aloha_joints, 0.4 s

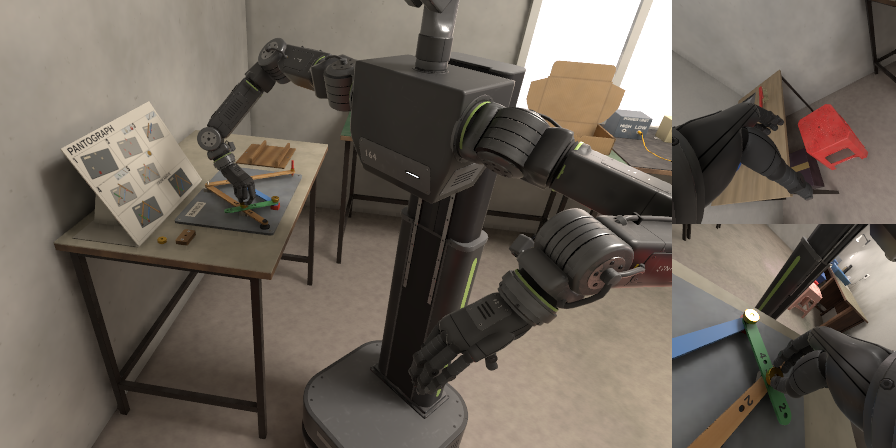R joints 74 99 -120 90 126 -70 -142, 189 -498 55, 0 0 -100, -39 92 0, 11, tips 12 27 104, 20 51 106, 6 51 104, -8 34 56, -18 33 50. L joints 129 103 -122 124 91 -63 -8, 397 372 278, 0 0 -100, -87 50 0, 81, tips 13 10 103, 18 -89 104, 3 -90 105, -11 -90 102, -24 -88 86. Torso joints 748. Base. Camera 764 539 699, -58 -63 -52, -76 65 6
[2.249, 1.805, -2.126, 2.163, 1.595, -1.102, -0.139, 1.00, 0.013, 0.010, 0.103, 0.018, -0.089, 0.104, 0.003, -0.090, 0.105, -0.011, -0.090, 0.102, -0.024, -0.088, 0.086, 1.289, 1.726, -2.098, 1.576, 2.191, -1.218, -2.474, 0.14, 0.012, 0.027, 0.104, 0.020, 0.051, 0.106, 0.006, 0.051, 0.104, -0.008, 0.034, 0.056, -0.018, 0.033, 0.050, 0.748, 0.000, 0.000, 0.000]

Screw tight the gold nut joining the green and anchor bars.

[2.250, 1.803, -2.125, 2.164, 1.595, -1.103, -0.136, 1.00, 0.013, 0.010, 0.103, 0.018, -0.089, 0.104, 0.003, -0.090, 0.105, -0.011, -0.090, 0.102, -0.024, -0.088, 0.086, 1.366, 1.992, -2.248, 1.716, 2.568, -0.684, -1.956, 0.15, 0.013, 0.027, 0.104, 0.020, 0.052, 0.105, 0.005, 0.051, 0.105, -0.009, 0.035, 0.055, -0.017, 0.033, 0.050, 0.748, 0.000, 0.000, 0.000]
